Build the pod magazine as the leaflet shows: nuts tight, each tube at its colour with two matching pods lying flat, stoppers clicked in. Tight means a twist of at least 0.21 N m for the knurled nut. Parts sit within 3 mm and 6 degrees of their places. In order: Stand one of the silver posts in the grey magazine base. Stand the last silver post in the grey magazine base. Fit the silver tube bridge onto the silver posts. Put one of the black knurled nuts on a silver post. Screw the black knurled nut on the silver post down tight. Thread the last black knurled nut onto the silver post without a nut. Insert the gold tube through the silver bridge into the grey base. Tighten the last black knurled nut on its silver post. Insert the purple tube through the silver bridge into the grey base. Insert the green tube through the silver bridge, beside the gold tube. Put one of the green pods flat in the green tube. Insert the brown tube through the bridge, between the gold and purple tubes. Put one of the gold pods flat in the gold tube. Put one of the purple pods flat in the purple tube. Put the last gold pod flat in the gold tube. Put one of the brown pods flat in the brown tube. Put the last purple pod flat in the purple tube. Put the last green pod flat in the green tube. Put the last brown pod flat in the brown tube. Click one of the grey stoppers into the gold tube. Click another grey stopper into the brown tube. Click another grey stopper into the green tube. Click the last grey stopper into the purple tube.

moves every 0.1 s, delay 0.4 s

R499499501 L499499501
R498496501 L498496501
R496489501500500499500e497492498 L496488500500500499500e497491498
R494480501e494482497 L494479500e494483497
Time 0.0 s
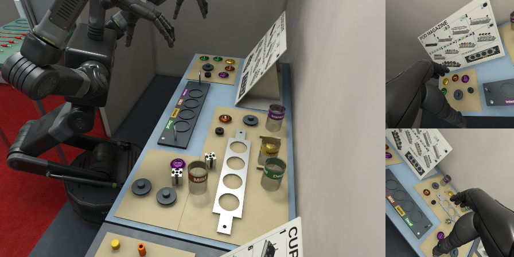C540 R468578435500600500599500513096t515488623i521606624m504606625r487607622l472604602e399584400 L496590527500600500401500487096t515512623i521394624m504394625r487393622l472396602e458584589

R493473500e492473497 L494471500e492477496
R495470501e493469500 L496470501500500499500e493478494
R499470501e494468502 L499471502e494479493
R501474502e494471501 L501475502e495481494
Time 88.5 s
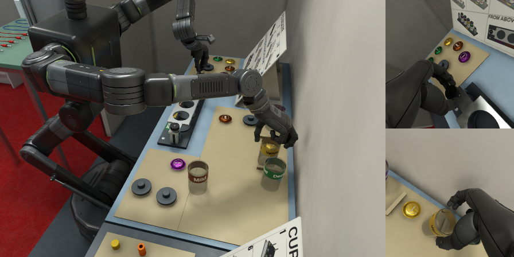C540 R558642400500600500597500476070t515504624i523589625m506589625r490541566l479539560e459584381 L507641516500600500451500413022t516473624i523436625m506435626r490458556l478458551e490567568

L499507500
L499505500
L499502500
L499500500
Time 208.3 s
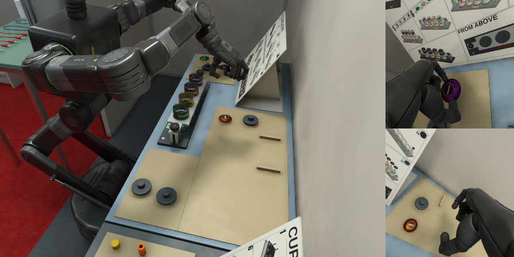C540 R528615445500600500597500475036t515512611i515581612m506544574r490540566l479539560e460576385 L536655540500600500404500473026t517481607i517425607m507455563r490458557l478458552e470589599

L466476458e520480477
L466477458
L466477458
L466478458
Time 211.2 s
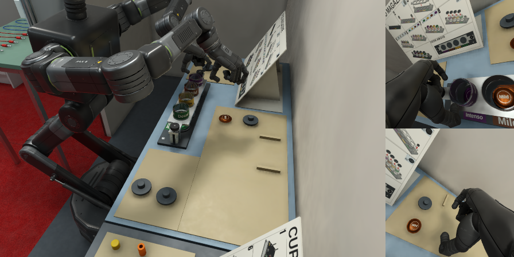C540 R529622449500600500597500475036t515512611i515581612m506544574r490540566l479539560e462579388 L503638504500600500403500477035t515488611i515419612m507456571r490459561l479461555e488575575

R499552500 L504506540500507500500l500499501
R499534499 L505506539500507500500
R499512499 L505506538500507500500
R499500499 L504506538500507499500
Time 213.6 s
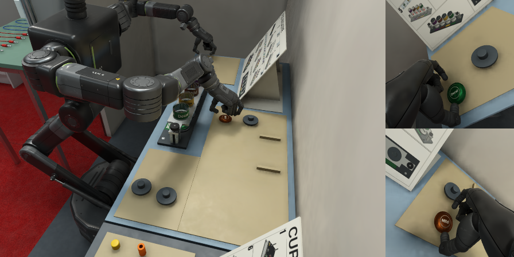C540 R530658455500600500597500476036t515512611i515581612m506544574r490540566l479539560e467597393 L514658584500600500403500524035t515487611i515419612m507456574r490459566l479461559e417608616

R499509499 L500508500e500502500
L499503499500500500500e502503499
hold
L499501500
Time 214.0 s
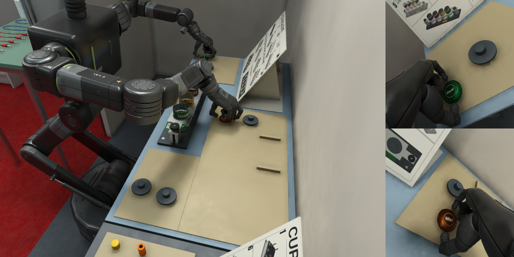C540 R530663455500600500597500476036t515512611i515581612m506544574r490540566l479539560e467600393 L515664584500600500403500524035t515487611i515419612m507456574r490459566l479461559e418607616

hold
Rt501503497i501497496 Lt501497497i501503496
Rt501505496i501495496 Lt501495496i501505496
R500501499500501500500
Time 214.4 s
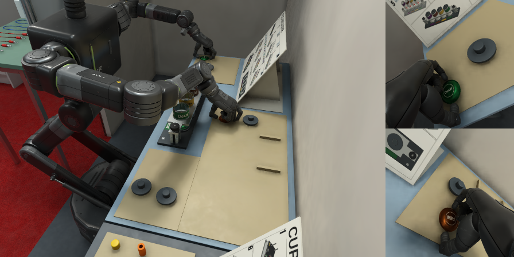C540 R530665455500600500597500476035t515512611i515581612m506544574r490540566l479539560e466601393 L515665584501600500403501524034t515487611i515419612m507456574r490459566l479461559e418608616

Rt501505498i501496499 Lt500496498i500504499
R499498499500500500500t500501499i500499499 Lt499500500i500501500
Rt500503499i500497499m500500499r500500499l500500499 Lt500498500i500503499m500500498r500500498l500500499
Rt500504499i501496498m500500497r500500497l500500497 Lm500500497r500500497l501500497
Ri501495499 Lt501495499i501505498m500500497
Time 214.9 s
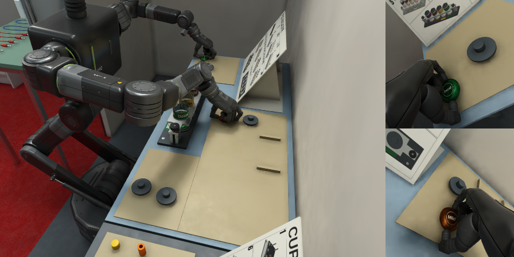C540 R530665455500600500597500475029t516517607i516577608m506544574r490540566l479539560e466601393 L515665584500600500403500524028t516483607i516422608m507456574r490459566l479461559e418608616

R500500499t500504500m500500497r500500497 Lm500500497r500500497
Ri500495499m500500497r500500497l501501497 Lm500500497l500499498
R500499500t500505499i500495499m500500497 Lm500500497r500499498
R499495500m500500497r500500497 L499495499t500495499i500504500r500499498l500499498
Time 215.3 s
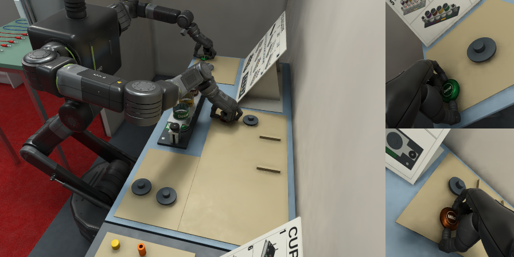C540 R530665455500600500597500475027t516518606i516576607m506544572r490540564l479539558e466601393 L515665584500600500403500524027t516483607i516424607m507456572r490459564l479461557e418608616

R499489499i501495499m500500497l500500498 L499489499m500500498
R499476499 L500476499t500495499i500505499r499499498l500499498
R499468499t501506499i501493498m500500497r500501498l500501498 L500468499i501506498m500499498r499499498
R499474500 L499474499
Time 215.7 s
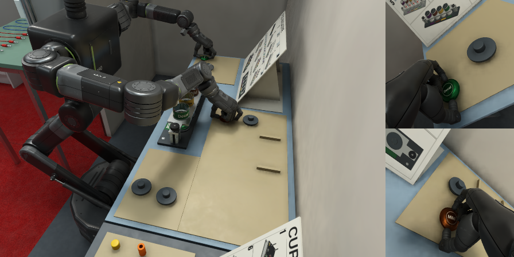C540 R530665455500600500597500475026t516518607i516575607m506544569r490540561l479540555e467601393 L515665584500600500403500524026t516482607i516424607m507456568r490459561l479460555e418608616

R499489499 L499488499t500494499i501507498m500499497r500499498l500500498
Rm500501498r499501498l500501499
L500499499
hold
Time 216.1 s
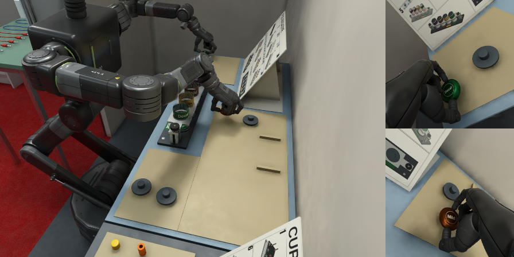C540 R530656455500600500597500475026t516519606i516575607m506544565r490540558l479540553e466597392 L515656584500600500403500524025t516481607i516425608m507456566r490458559l478459553e417608616

Rr500502499l500500499
R499496500
R497480504 Lm500500499r500500499l500499499
R494463509
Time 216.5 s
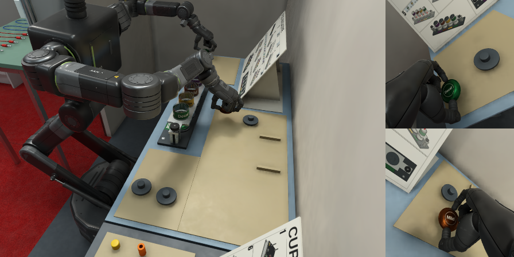C540 R530655455500600500597500475026t517519607i516575607m506545563r490541557l478542552e466595392 L515655584500600500403500524026t516481607i516425608m507455563r490457557l478459551e418607616

R488455516
R482459522
R474467526
R468475527
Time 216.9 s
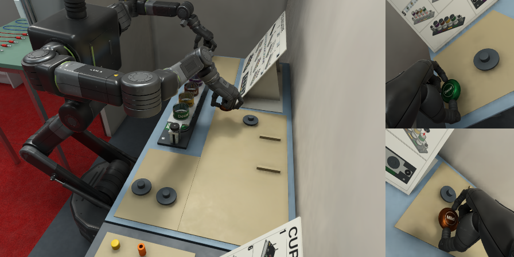C540 R529650456500600500597500475026t517519607i516575607m506545563r490543556l478542551e466594392 L515655584500600500403500524026t516481607i516425608m507455563r490457557l478458551e418607616

R461485526
R457493525
R457499522
R460504519
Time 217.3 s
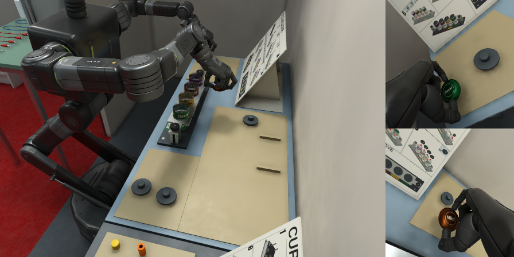C540 R522635465500600500597500475026t517519607i516575607m506545563r490543556l478542551e467585396 L515655584500600500403500524026t516481607i516425608m507455563r490457556l478458550e418607616

R468514515e506509514
R477521511
R488520505
R496511501
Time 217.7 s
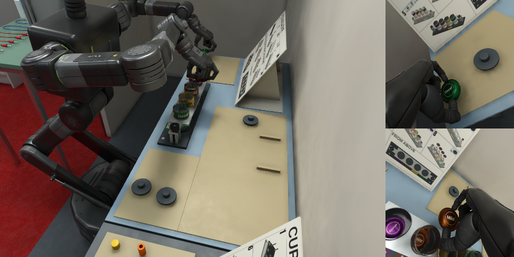C540 R505633475501600500597499475026t517519607i516575607m506545563r490543556l478542551e469581402 L515655584500600500403500524026t516481607i516425608m507455563r490457556l478458550e418607616

R499505499
hold
hold
hold
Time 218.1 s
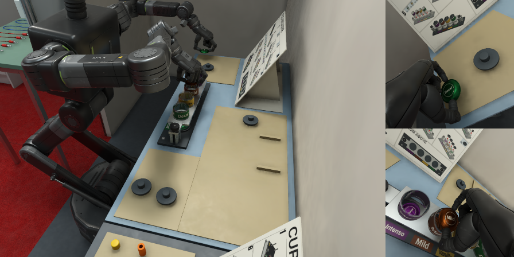C540 R497640479500600500597500475026t517519607i516575607m506545563r490543556l478542551e471585406 L515655584500600500403500524026t516481607i516425608m507455563r490457556l478458550e418608616

hold
hold
R500499499
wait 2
R500500499t499503499i500497499
Rt500499500i500499500
Rt499499500i500501500
Rt499498500i500502500
Rt499498501i500503500
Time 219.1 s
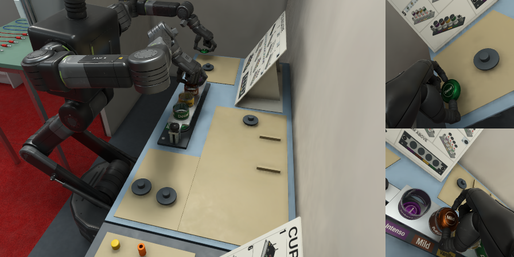C540 R497641479500600500597500475026t517519607i516575607m506545563r490543556l478542551e471585406 L515655584500600500403500524026t516481607i516425608m507455563r490457556l478458550e418608616

Rt500495504i499505504m500499503r500499502l500499501
Rm500499507r500497503l501497503
R499497499t500497503i499503504m500498507r500499505l501498505
R499490499t500497502m500500506r500499503
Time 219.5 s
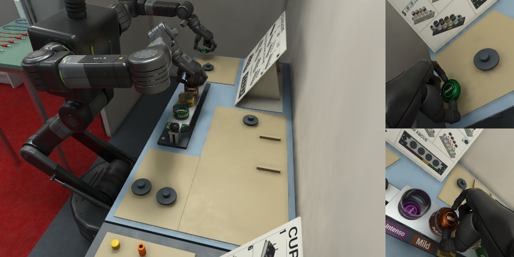C540 R498641479500600500597500475028t516518607i516576607m506545563r490543556l478542551e471586406 L515655584500600500403500524026t516481607i516425608m507455563r490457556l478458550e418608616

R499480499m500500505r500501505
R500474499r500499505l500501503
R500474499r500499505
R500483499m500500501l500500502
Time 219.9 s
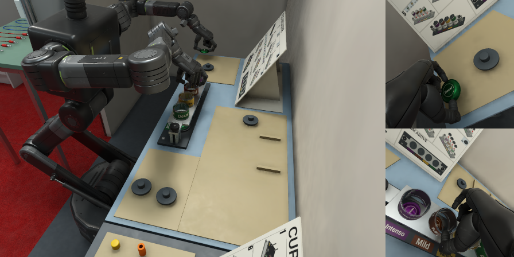C540 R498640479500600500597500475033t516514610i515581611m506543569r490541559l479539554e471585406 L515655584500600500403500524026t516481607i516425608m507455563r490457556l478458550e418608616

R499493499l500500501
Rt500500499
Rl501500501
hold
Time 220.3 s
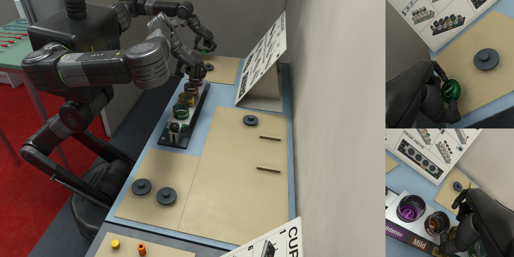C540 R498632479500600500597500475035t516512612i515581612m506543573r490540565l478540558e470581406 L515655584500600500403500524026t516481607i516425608m507455563r490457556l478458550e418608616

Rt500500501i500501501m500500501
Rt500496507i501507508m499501512
Rt501488512i503516512m499515535
Rt501481511i505520510m499537547
Rt499481505i507515504m501558537
Rt502487501i504505501m501549517
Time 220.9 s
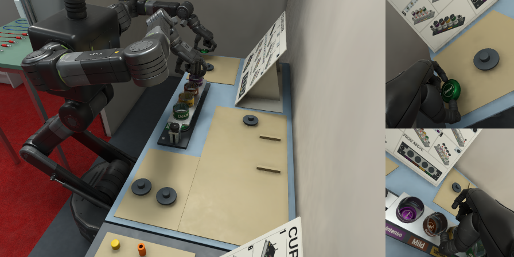C540 R498630479500600500597500475036t516512611i515582613m506543575r490540566l479540559e470580406 L515655584500600500403500524026t516481607i516425608m507455563r490457556l478458550e418608616

Rt499494500i504503500m501528502
Rm501511499
hold
Rm500502500
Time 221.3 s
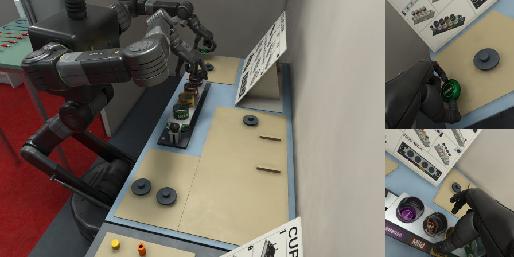C540 R498630479500600500597500475089t516492623i521604624m505588625r490540566l479540559e470580406 L515655584500600500403500524026t516481607i516425608m507455563r490457556l478458550e418608616

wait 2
R500499478t500510501i500495501m500494500 L499493485
R500499456t500516501i500489501m500488500 L498487470
R500499443t500515501i500486501m500488500 L498483461e515497500
R499500444t500512500i500488500m500488500 L497484460
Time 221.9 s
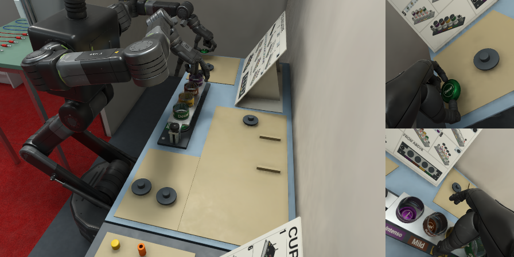C540 R498630479500600500597500475096t515488623i524606624m506606625r490540566l479540559e470580406 L515655584500600500403500524026t516481607i516425608m507455563r490457556l478458550e418608616

R499500446t499513500i500489500m500488500 L498485462
R499499447t499514500i500489500m500488500 L498485463
R499500446t500514500i500488500m500488500 L498485464
R498501445t500510500i500488500m500488500 L497484462
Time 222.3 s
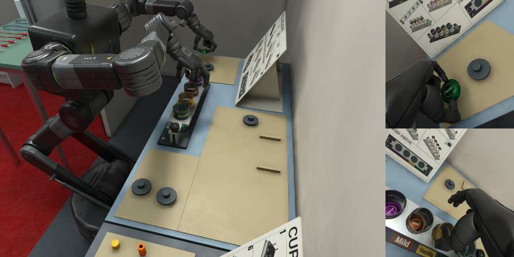C540 R498630466500600500597500475078t516502624i524595626m506596625r490540566l479540559e465580392 L514651575500600500403500524026t516481607i516425608m507455563r490457556l478458550e421607616

R496502445t500502500i500489500m500489500 L497484462
R495503446t500501500i500495500m500495500 L497485462
R493506447t500498500i500499500m501500500 L498485463
R492507447t501505499i500498499m500499499r500500499 L498485463
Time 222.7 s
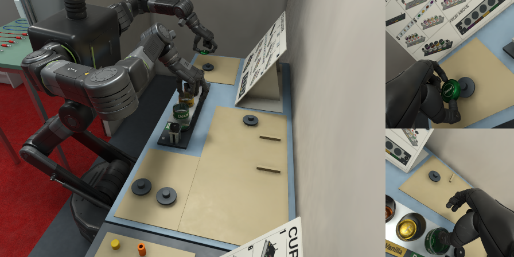C540 R497630444500600500597500475049t515517624i524581626m506582625r490540566l479540559e452582373 L513645560500600500403500524026t516481607i516425608m507455563r490457556l478458550e429603616

R490509447t500501500i500498500m500498500r499500500 L497485461
R489510447t500502500i500498500m500499500r500500499 L496486460
R488512448t500505499i500497500m500497500r500500498l500500499 L494486455e541474479
R487513449t500501500i500499500m500499500r501500500l500499500 L493486450e546468472
